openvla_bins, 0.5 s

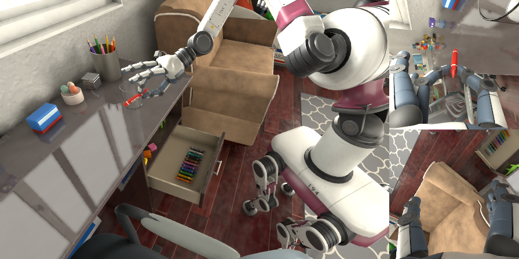R 333 -508 827, -6 71 70, -90 27 -35, 126, tips 0 -75 145, 23 74 147, 0 74 147, -23 74 147. L -157 -117 644, -74 66 -8, 29 42 86, 6, tips 0 12 144, 23 -84 142, 0 -11 145, -23 -79 145. Camera 905, 6 -71 -70

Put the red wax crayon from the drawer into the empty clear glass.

128 128 128 128 128 128 255 128 128 128 128 128 128 128 128 128 128 128 128 113 90 119 167 146 74 0 128 128 128 128 131 129 128 128 128 128 128 128
